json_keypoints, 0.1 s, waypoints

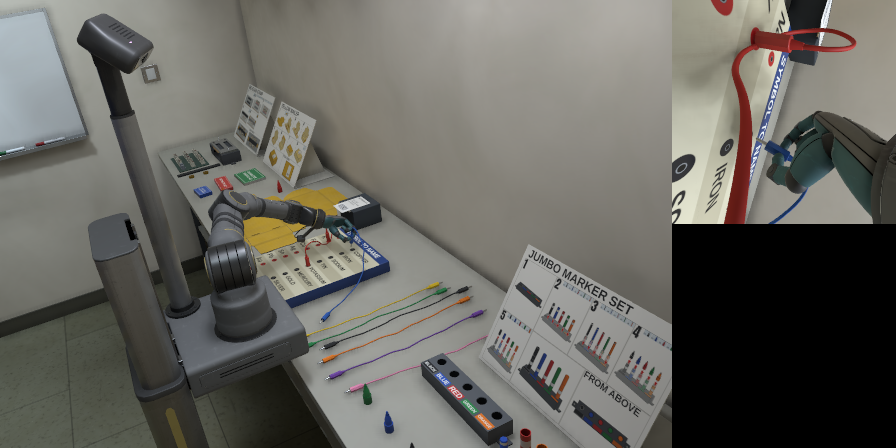R 509 357 84, 41 -70 -59, 86 50 0, 2, tips 16 28 91, 16 48 92, 6 38 52. Base. Camera -114 -1189 981, 31 84 -45, 90 -41 -14
{"arm": {"points": [459.6, 440.8, 154.0, 499.0, 351.3, 83.5, 518.2, 362.6, 83.5], "thumb": [16.4, 27.8, 90.5], "index": [15.8, 47.7, 91.7], "middle": [5.5, 37.7, 52.1]}, "base": [0.0, 0.0, 0.000]}

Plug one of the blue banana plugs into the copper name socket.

{"arm": {"points": [461.2, 438.5, 145.7, 501.6, 349.6, 75.3, 518.8, 359.7, 75.3], "thumb": [17.1, 35.1, 87.4], "index": [16.8, 41.2, 88.4], "middle": [5.5, 37.8, 52.9]}}
